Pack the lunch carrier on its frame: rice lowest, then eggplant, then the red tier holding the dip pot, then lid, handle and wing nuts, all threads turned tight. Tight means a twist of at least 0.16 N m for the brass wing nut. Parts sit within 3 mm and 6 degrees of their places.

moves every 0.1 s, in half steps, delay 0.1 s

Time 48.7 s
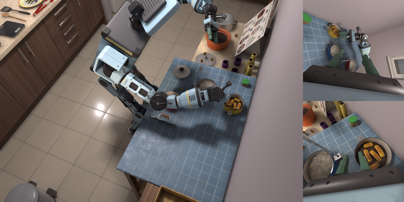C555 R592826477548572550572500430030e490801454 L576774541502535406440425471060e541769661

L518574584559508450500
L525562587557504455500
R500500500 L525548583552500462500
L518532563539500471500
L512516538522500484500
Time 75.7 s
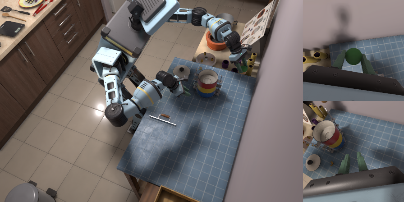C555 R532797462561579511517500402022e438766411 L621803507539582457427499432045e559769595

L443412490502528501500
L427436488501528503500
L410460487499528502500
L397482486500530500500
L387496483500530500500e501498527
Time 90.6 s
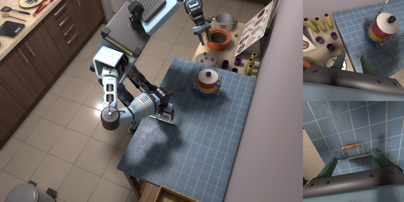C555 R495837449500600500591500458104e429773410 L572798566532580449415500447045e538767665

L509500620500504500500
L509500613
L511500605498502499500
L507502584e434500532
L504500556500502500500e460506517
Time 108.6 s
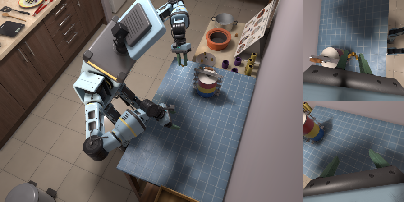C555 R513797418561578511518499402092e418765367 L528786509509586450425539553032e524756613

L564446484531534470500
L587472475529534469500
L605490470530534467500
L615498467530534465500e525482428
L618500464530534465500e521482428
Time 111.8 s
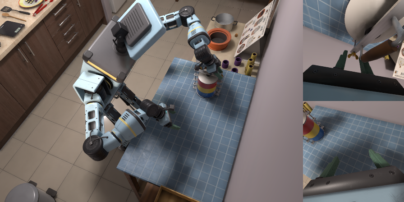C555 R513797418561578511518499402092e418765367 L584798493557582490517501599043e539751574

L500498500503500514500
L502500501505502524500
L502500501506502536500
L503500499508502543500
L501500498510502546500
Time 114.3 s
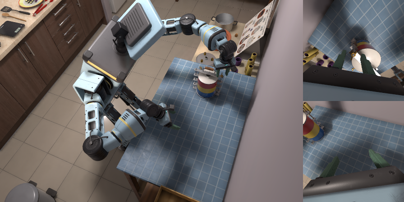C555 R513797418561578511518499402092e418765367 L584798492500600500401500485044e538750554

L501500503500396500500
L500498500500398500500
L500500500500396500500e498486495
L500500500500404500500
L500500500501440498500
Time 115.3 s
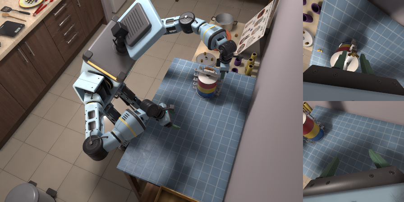C555 R513797418561578511518499402092e418765367 L584797492500600500484500401041e538747554

hold
L500500500500508500500
L500500500500546500500
L500500500499586502500
L500500500499604502500
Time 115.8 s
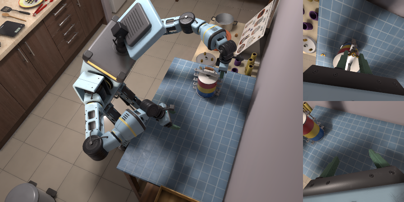C555 R513797418561578511518499402092e418765367 L584797492500600500461500408032e538747554

L500500500500606500500
L500500500500606500500
L500500500500606500500
L500500500500606500500
L500500500501606503500
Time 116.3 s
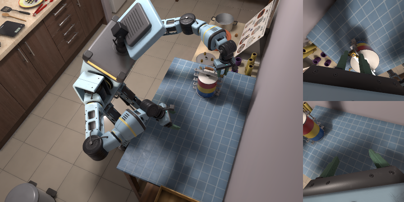C555 R513797418561578511518499402092e418765367 L584798492501600499401500485032e539750554

L500500500502606501500
L500500500500606500500
L500500500499606502500
L500500500501606503500e496498498
L500500500502606501500
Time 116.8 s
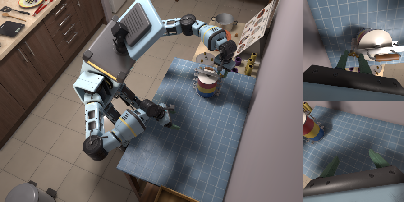C555 R513797418561578511518499402092e418765367 L585798492500600499428501569032e539752554

L500500500502608501500
L500500500502606501500
L500500500502598501512
L500500500502562501500
hold
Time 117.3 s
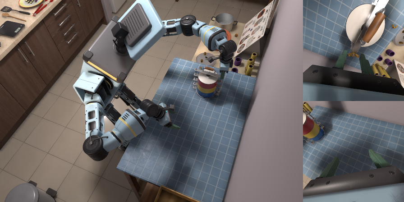C555 R513797418561578511518499402092e418765367 L585798492500600499519501598039e539752554

L500500500500504500500
L500500500500492500500
L500500500500454500500
L500500500500414500500
L500500500500398500500
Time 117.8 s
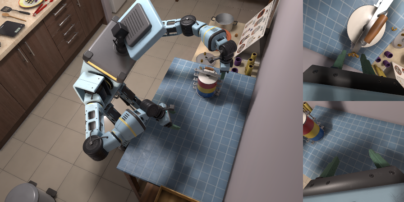C555 R513797418561578511518499402092e418765367 L585798492500600500505500600044e539752554

L500500500500396500500
L500500500501394498500e498490499
L500500500501394498500
L500500500498394499500
L500502500498396499500
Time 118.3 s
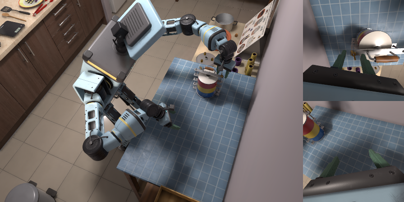C555 R513797418561578511518499402092e418764367 L585797492500600500418500557044e539751554

L500500500500394500500
L500500500500394500500
L500500500500394500500e496486500
L500500500500394500500
L500498500501394498500
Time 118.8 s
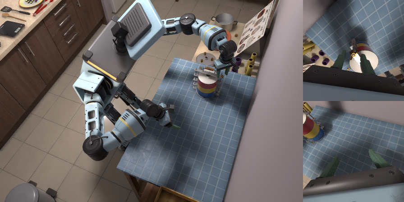C555 R513797418561578511518499402092e418765367 L585798492500600500408500460044e538749554

L500500500501394498500
L500500500498396499500
L500500500498402499500
L499500502500440500500
L500500500500480500500
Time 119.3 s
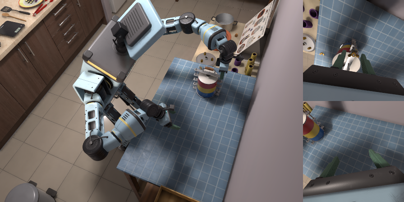C555 R513797418561578511518499402092e418765367 L585798492500600499478499402044e538748554

hold
L500500500500500500460
L500500500500500500460
L500500500500500500462
hold
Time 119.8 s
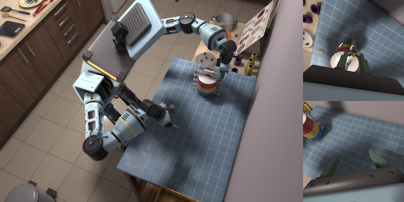C555 R513797418561578511518500402092e418765367 L585798492500600499482499402033e538748554

L500500500500508500500
L500500500502546501500
L500500500502586501500
L500500500500602500500
L500500500500606500500
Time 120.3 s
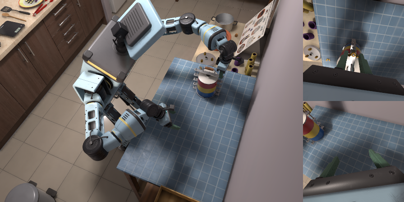C555 R513797418561578511518500402092e418765367 L585798492500600500450500413032e538748554

L500500500500606500500
L500500500500606500500
L500500500500606500500
L500500500500606500500e501498498
L500500500502606501500
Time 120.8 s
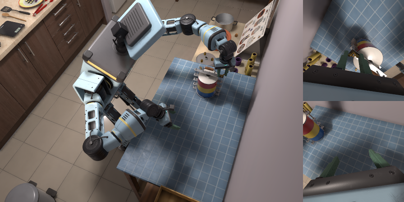C555 R513797418561578511518499402092e418765367 L585798492500600499400500507032e539750554

L500500500502606501500
L500500500500606500500
L500500500499604502500
L500500500501604503500
L500500500502606501500
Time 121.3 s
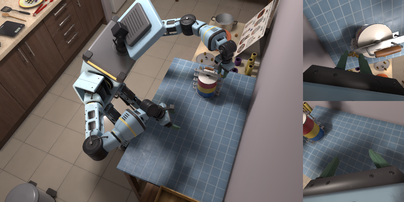C555 R513797418561578511518499402092e418765367 L584798492500600499453501588032e539751554

L500500500500606500500
L500500500500598500512
L500500500502562501500
hold
hold
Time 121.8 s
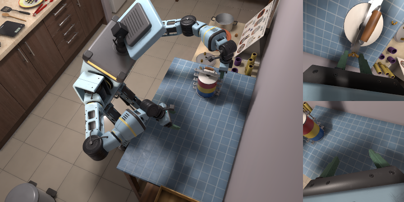C555 R513797418561578511518499402092e418765367 L584798492500600499528501596032e539753554

hold
hold
hold
hold
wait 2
L500500500500456500500
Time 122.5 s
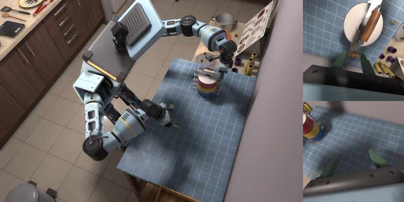C555 R513797418561578511518499402092e418765367 L584798492500600500528500596044e539753554

Re500498500 L500500500500412500500e497492501
L500500500500398500500
L500500500500396500500
L500498500501396498500
L500500500501396498500
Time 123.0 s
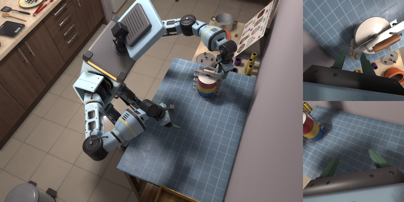C555 R513797418561578511518499402092e418764367 L585798492499600500457500590044e539752554

L500500500498398499500
L500500500498396499500
L500500500500396500500e496486498
L500500500500396500500
L500498500500396500500
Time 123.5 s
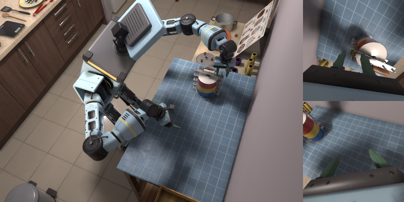C555 R513797418561578511518499402092e418764367 L585798492500600500401500513044e539750554

L500500500500396500500
L500500500501396498500
L500500500501396498500
L500500500500396500500
L500500500500402500500
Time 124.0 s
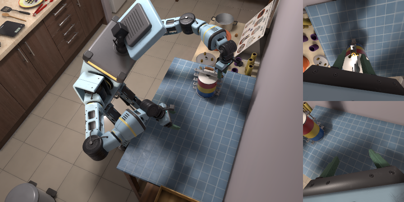C555 R513797418561578511518499402092e418764367 L585798492500600500435500424044e538748554

L500500500500440500500
hold
L500500500500498500500
L500500500500500500460
L500500500500500500460
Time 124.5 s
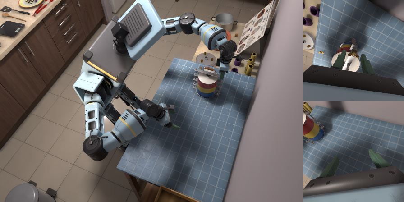C555 R513797418561578511518499402092e418765367 L585798492500600500477500403044e538748554

L500500500500500500460
L500500500500500500490
L500500500500508500490
L500500500500546500490
L500500500500584500500
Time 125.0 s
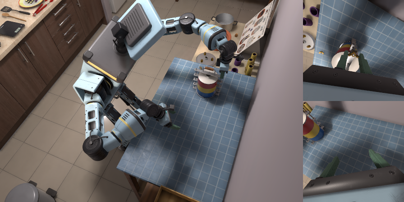C555 R513797418561578511518499402092e418765367 L585798492500600500475500403032e538748554

L500500500500600500500
L500500500500604500500
L500500500500604500500
L500500500500604500500e502502501
L500500500499604502500
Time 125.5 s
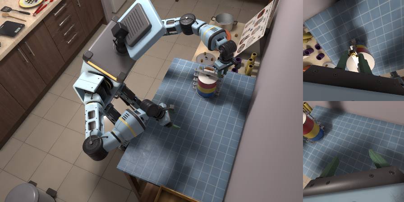C555 R513797418561578511518499402092e418765367 L585798492500600500408500460032e539750554

L500500500499606502500
L500500500500606500500
L500500500502604501500
L500500500502604501500
L500500500499604502500
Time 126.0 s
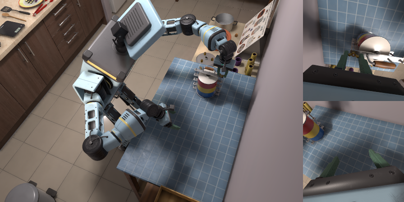C555 R513797418561578511518500402092e418764367 L585798492500600500417501556032e539751554

L500500500501604503500
L500500500502604501500
L500500500502604501500e501498498
L500500500502598501512
L500500500502560501500
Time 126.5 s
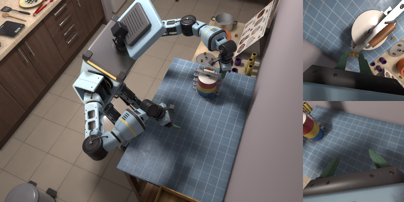C555 R513797418561578511518499402092e418764367 L585798492500600499502501600032e539752554

L500500500502520501500
L500500500500504500500
L500500500500494500500
L500500500500454500500
L500500500501414498500
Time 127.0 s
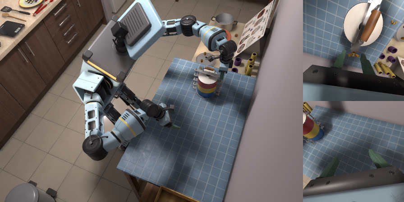C555 R513797418561578511518499402092e418764367 L585798492500600499527501596044e539753554

L500500500501398498500
L500500500500394500500
Re502500501 L500500500500394500500e497490501
L500500500500396500500
L500500500498396499500
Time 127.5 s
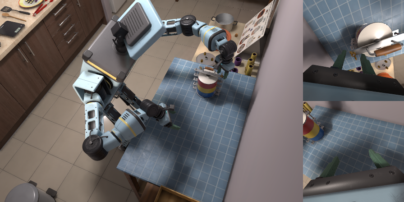C555 R513797418561578511518499402092e418764367 L585798492500600500439500580044e539751554

L500500500498394499500
L500500500500394500500
L500500500500396500500
L500500500501394498500
L500500500501394498500e496486498
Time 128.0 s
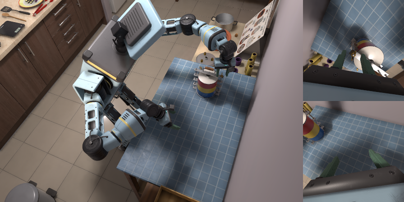C555 R513797418561578511518500402092e418764367 L585798492500600499400500492044e539750554

L500500500500394500500
L500498500500396500500
L500498500500396500500
L500502500500402500500
L500502500500440500500
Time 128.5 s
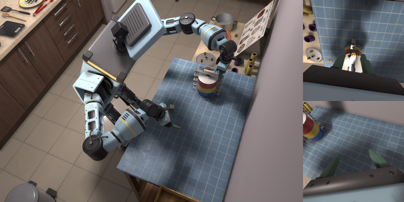C555 R513797418561578511518499402092e418764367 L585798492500600500454500411044e538748554

L500500500500480500500
hold
L500500500500500500460
L498500499500500500460
L498500499500500500462
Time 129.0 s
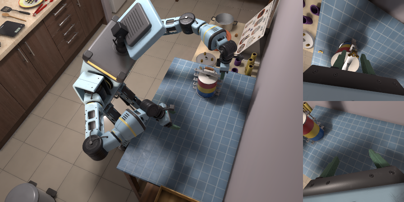C555 R513797418561578511518499402092e418764367 L585798492500600500480500402038e538748554

hold
L500500500500508500500
L500500500500546500500
L500500500500586500500
L500500500500602500500
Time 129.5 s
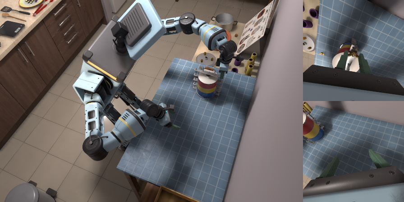C555 R513797418561578511518500402092e418764367 L585798492500600500465500406032e538748554

L500500500500604500500
L500500500500604500500
L500500500500606500500
L500500500499606502500
L500500500499606502500e500502500
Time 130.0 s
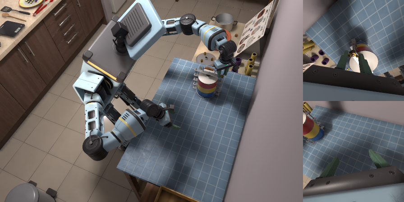C555 R513797418561578511518500402092e418764367 L585798492500600500402500478032e539750554

L500500500500604500500
L500500500502604501500
L500500500502604501500
L500500500500606500500
L500500500501606503500
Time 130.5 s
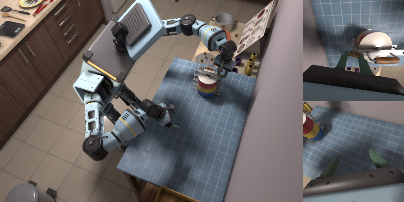C555 R513797418561578511518499402092e418764367 L585798492500600499429501570032e539751554

L500500500501604503500
L500500500502606501500
L500500500502598501512
L500500500500562500500
hold
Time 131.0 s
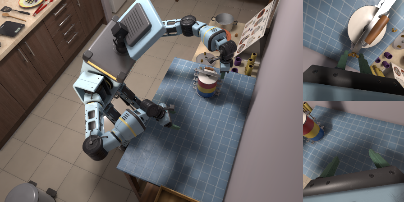C555 R513797418561578511518499402092e418764367 L585798492500600499520501598038e539753554

hold
hold
hold
Re500500500 L500500500500454500500e499490497
L500500500500408500500
L500500500500394500500
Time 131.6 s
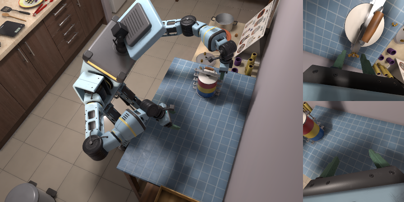C555 R513797418561578511518500402092e418764367 L585798492500600499515501599044e539752554

L500500500500392500500
L500500500500392500500
L500500500500392500500
L500500500500392500500
Re502500501 L500500500501392498500e497490501
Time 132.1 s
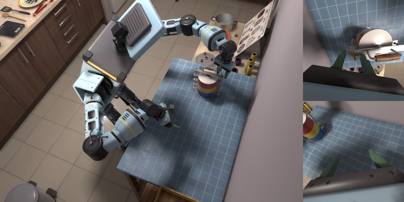C555 R513797418561578511518500402092e418764367 L585798492500600499423500564044e539752554

L500500500501392498500
L500500500500392500500
L500500500500392500500
L500500500500392500500
L500500500498392499500
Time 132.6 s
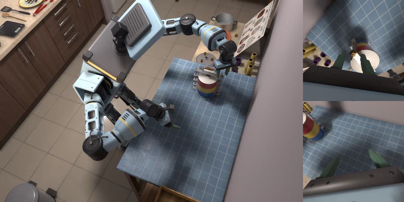C555 R513797418561578511518499402092e418764367 L585798492500600500406500466044e539750554

L500500500499392497500e499490502
L500500500501392498500
L500500500500400500500
L500500500500438500500
L500500500500480500500
